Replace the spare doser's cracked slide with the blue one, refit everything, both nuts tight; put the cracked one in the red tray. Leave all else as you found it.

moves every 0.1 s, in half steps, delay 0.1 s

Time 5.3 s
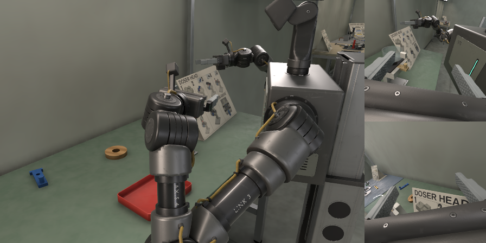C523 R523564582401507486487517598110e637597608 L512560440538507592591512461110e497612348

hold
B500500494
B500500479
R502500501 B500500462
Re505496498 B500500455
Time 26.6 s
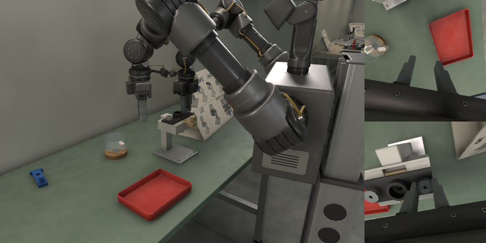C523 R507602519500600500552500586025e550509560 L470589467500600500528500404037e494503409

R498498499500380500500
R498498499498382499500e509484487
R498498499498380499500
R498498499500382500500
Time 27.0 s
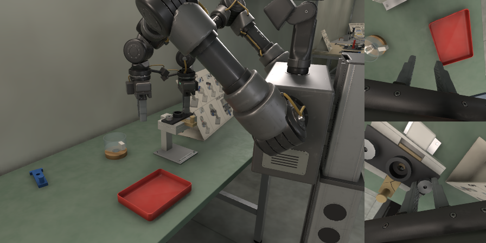C523 R507602519500600500471500596025e552506557 L470589467500600500528500404037e494503409

R499498497498380499500e509486484
R499498497498380499500
R499498497498380499500
R499498497500382500500
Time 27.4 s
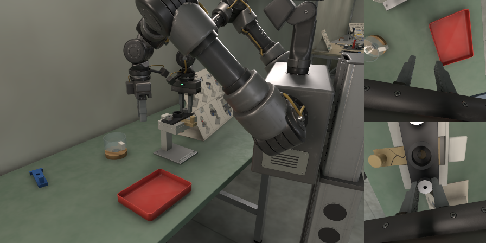C523 R507602519500600500409500542025e554503554 L470589467500600500528500404037e494503409

R499498497500382500500e508484482
R499498497498380499500e504492489
R499498497498380499500e501498498
R499498497500388500510
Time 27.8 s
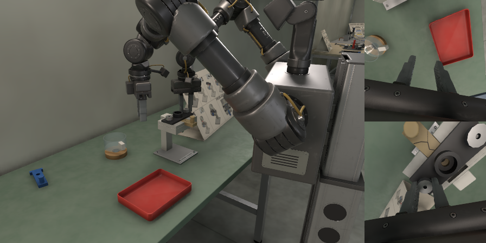C523 R507602519500600500408500461025e555501552 L470589467500600500528500404037e494503409

R499498497500426500500
hold
hold
R502500501
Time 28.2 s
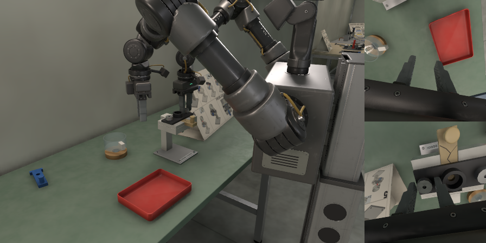C523 R507602519500600500441500420035e555500551 L470589467500600500528500404037e494503409

hold
hold
hold
R500500500500546500500
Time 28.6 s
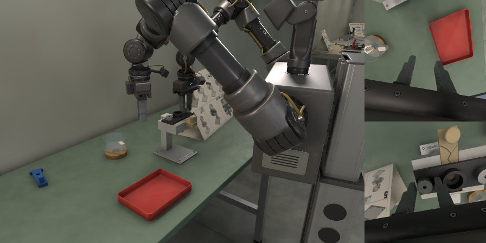C523 R507602519500600500440500420035e555500551 L470589467500600500528500404037e494503409

R500500500500592500500
R500500500500618500500
R500500500500618500500
R500500500500618500500e494512515
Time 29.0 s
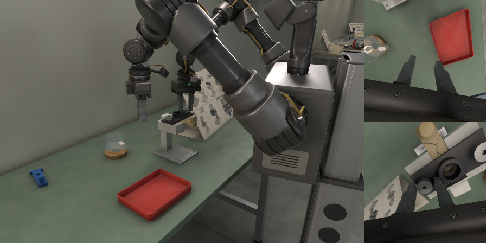C523 R507602519500600500409500459035e554502553 L470589467500600500528500404037e494503409

R500500500500618500500
R500500500500620500500
R500500500500620500500
R500500500500618500500e493512512
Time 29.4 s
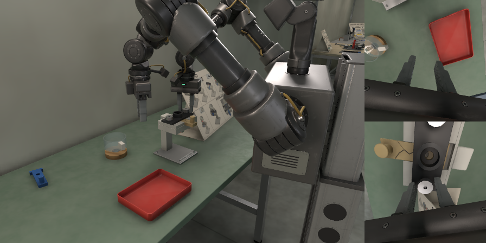C523 R507602519500600500409500540035e552505557 L470589467500600500528500404037e494503409

R500500500500618500500
R501500498500620500500
R501500498500620500500e494512511
R500500500500620500500
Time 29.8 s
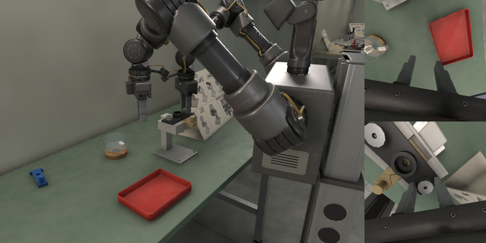C523 R507602519500600500468500595035e551508560 L470589467500600500528500404037e494503409

R500500500500620500500
R500500500500620500500
R500500500501620498500e493510505
R502500501501618498500
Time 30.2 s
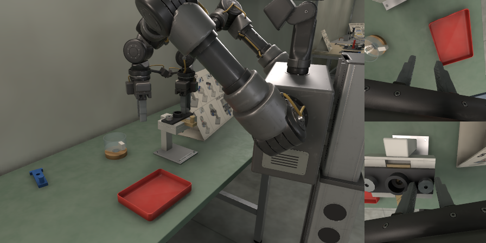C523 R507602519499600500549501587035e549511562 L470589467500600500528500404037e494503409

R500500500501618498500
R500500500500620500500
R500500500500620500500e493512508
R502500501500618500500
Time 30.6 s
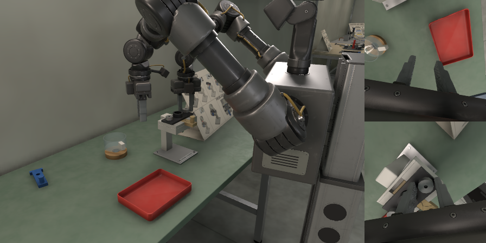C523 R507602519500600500598500522035e548514564 L470589467500600500528500404037e494502409

R502500501501620498500
R501500498500620500500
R500500500500620500500e494512503
R500500500500618500500e504492493
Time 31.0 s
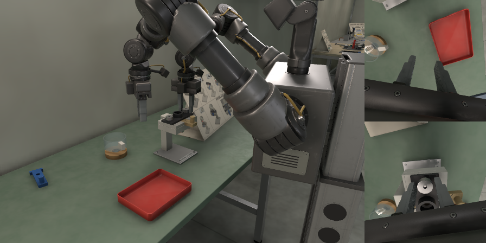C523 R507602519500600500581500442035e546517566 L470589467500600500528500404037e494502409

R500500500501612498500
R501498498500572500500e502494496
R500500500500530500500
hold
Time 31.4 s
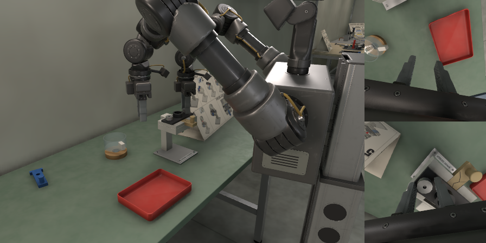C523 R507602519500600500523500403035e546517565 L470589467500600500528500404037e494503409

R500500500500500500481
hold
hold
hold
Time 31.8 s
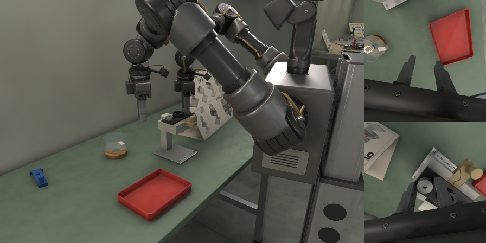C523 R507602519500600500521500402035e546516565 L470589467500600500528500404037e494502409

hold
hold
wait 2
R501500498500454500500
R501500498500408500500
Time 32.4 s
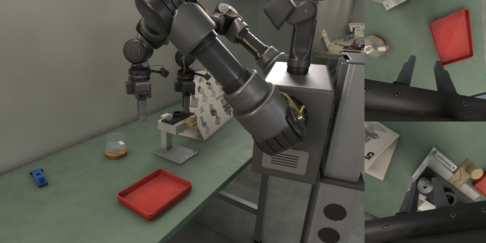C523 R507602519500600500523500403026e546516565 L470589467500600500528500404037e494502409

R501500498500382500500e508486493
R500500500500380500500
R500500500500380500500
R500500500500380500500e510484490
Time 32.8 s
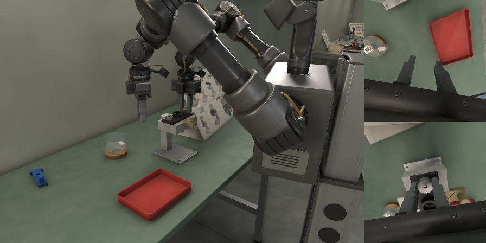C523 R507602519500600500586500449026e548514564 L470589467500600500528500404037e494503409

R500498500500380500500
R500498500500380500500
R500498500500380500500e507484488
R500498500500382500500
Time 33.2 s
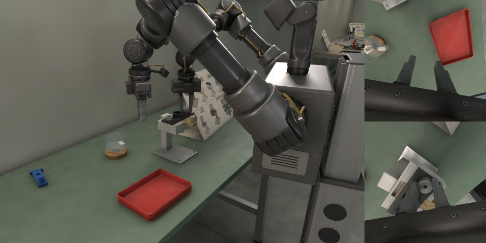C523 R507602519500600500595500530026e549511562 L470589467500600500528500404037e494503409

R498498499500382500500
R498498499500380500500e508484486
R498498499500380500500
R498498499499382502500
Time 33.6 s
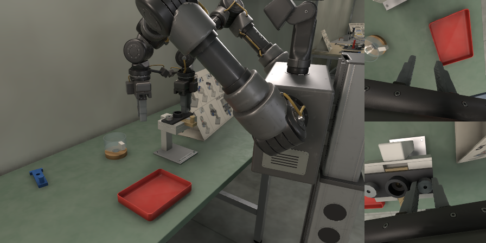C523 R507602519500600500542500591025e551508560 L470589467500600500528500404037e494503409

R498498499499382502500e509484487
R498498499499380502500
R498498499499380502500
R499498497500380500500e510486485
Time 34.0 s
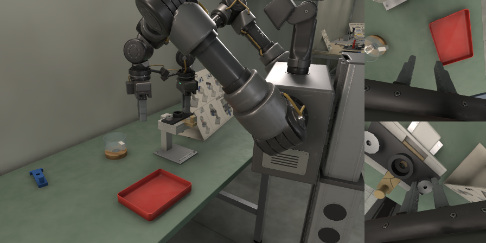C523 R507602519500600500461500592025e552505557 L470589467500600500528500404037e494502409

R499498497500380500500
R499498497498382499500e510484482
R499498497498382499500
R499498497498380499500
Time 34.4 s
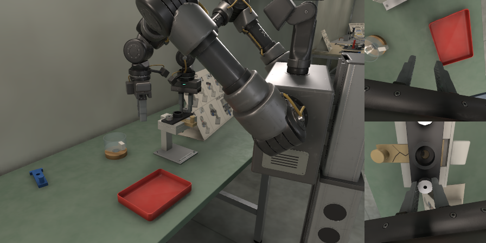C523 R507602519500600500406500533025e554503554 L470589467500600500528500404037e494503409

R499498497500380500500
R499498497500380500500e501498498
R499498497500380500500
R499498497500388500510
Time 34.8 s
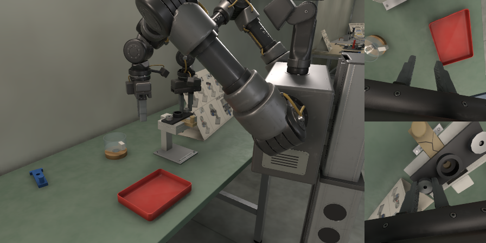C523 R507602519500600500413500452025e555501552 L470589467500600500528500404037e494503409

R499498497500428500500
R501498498500470500500
R502500501
hold
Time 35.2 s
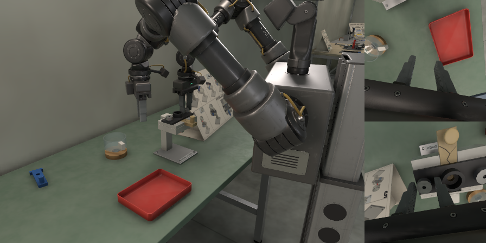C523 R507602519500600500441500419035e555500550 L470589467500600500528500404037e494503409

hold
hold
hold
R500500500500546500500
R500500500500592500500
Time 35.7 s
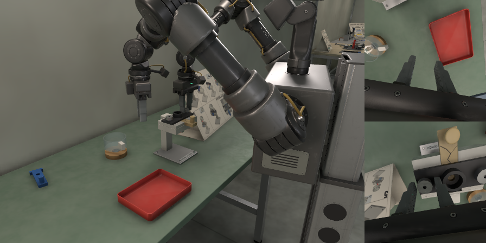C523 R507602519500600500441500420035e555500551 L470589467500600500528500404037e494503409

R500500500500618500500e494512515
R500500500500620500500
R500500500500618500500
R500500500500620500500e493512517
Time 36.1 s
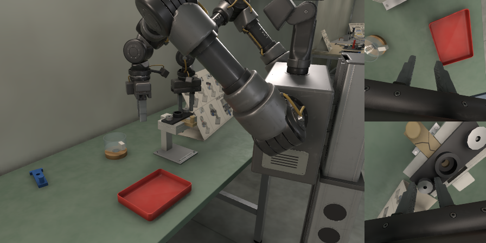C523 R507602519500600500402500479035e554502554 L470589467500600500528500404037e494503409

R500500500500620500500
R500500500500618500500
R500500500500618500500e495512513
R500500500500618500500
